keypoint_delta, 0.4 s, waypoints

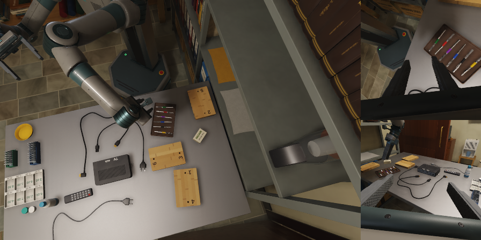R -706 784 495, 70 23 -68, -71 13 -69, 128. L -171 894 348, 11 86 50, 68 30 -67, 51. Base. Camera 1053, 0 96 29, 100 0 0

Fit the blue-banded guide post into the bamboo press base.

R500500500500500501500500501 L480541513541494420597522451 B500500500
